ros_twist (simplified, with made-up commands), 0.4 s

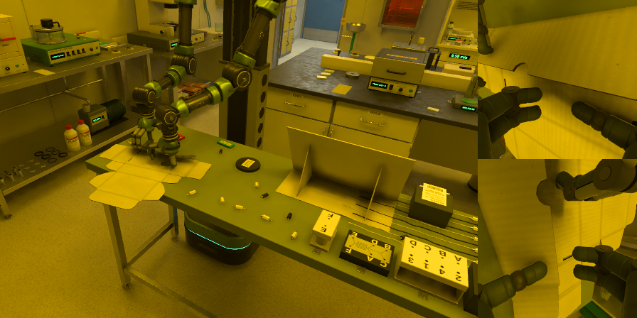R 522 -149 888, 57 12 -81, 80 16 58, 27, tips 0 -19 124, 12 25 130, -12 25 130. L 535 -45 864, 9 -54 -84, -10 83 -54, 31, tips 0 24 127, 12 -25 130, -12 -25 130. Base. Camera 1390 814 1608, -75 -41 -52, -50 87 4

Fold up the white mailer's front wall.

right_twist: {linear: {x: 0.000, y: 0.000, z: -0.001}, angular: {x: 0.00, y: 0.00, z: 0.00}}
right_gripper: {position: 0.040}
right_thumb: {thumb_x: 0.000, thumb_y: -0.018, thumb_z: 0.010}
right_index: {index_x: 0.000, index_y: 0.000, index_z: 0.000}
right_middle: {middle_x: 0.000, middle_y: 0.000, middle_z: 0.000}
left_twist: {linear: {x: 0.000, y: 0.000, z: 0.000}, angular: {x: 0.00, y: 0.00, z: 0.00}}
left_gripper: {position: 0.056}
left_thumb: {thumb_x: 0.000, thumb_y: 0.000, thumb_z: 0.000}
left_index: {index_x: 0.000, index_y: 0.000, index_z: 0.000}
left_middle: {middle_x: 0.000, middle_y: 0.000, middle_z: 0.000}
cmd_vel: {linear: {x: 0.000, y: 0.000}, angular: {z: 0.000}}
